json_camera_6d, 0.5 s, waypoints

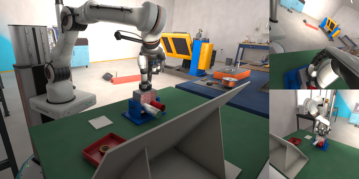R 48 -29 726, -2 94 35, 18 -34 92, 48, tips 21 31 177, 34 101 178, 9 101 178, -14 57 90, -30 56 81. Camera 381, 3 -94 -34
{"arm": {"position": [0.048, -0.029, 0.726], "rotation": [-0.983, -0.085, 0.163, 0.182, -0.336, 0.924], "gripper": 0.048, "thumb": [0.021, 0.031, 0.177], "index": [0.034, 0.101, 0.178], "middle": [0.009, 0.101, 0.178], "ring": [-0.014, 0.057, 0.090], "little": [-0.030, 0.056, 0.081]}}

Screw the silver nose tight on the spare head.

{"arm": {"position": [0.047, -0.028, 0.726], "rotation": [-0.789, -0.232, 0.569, 0.614, -0.256, 0.746], "gripper": 0.033, "thumb": [0.024, 0.065, 0.168], "index": [0.032, 0.082, 0.174], "middle": [0.008, 0.084, 0.173], "ring": [-0.014, 0.058, 0.084], "little": [-0.030, 0.058, 0.076]}}
